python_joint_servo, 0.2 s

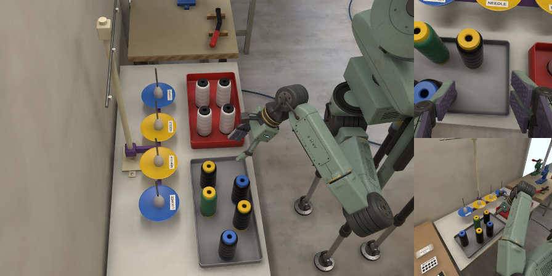R joints -80 95 49 142 82 95 -62, 580 38 179, 51 -2 -86, -3 -100 1, 66. Torso joints 537. Camera 831 742 1249, -12 -57 -81, -98 18 2
arm.servo_j([-1.401, 1.664, 0.864, 2.477, 1.427, 1.665, -1.088])
arm.gripper.move(0.066)
torso.move(0.537)

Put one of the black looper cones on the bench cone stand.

arm.servo_j([-1.516, 1.604, 0.891, 2.434, 1.473, 1.666, -0.945])
torso.move(0.536)
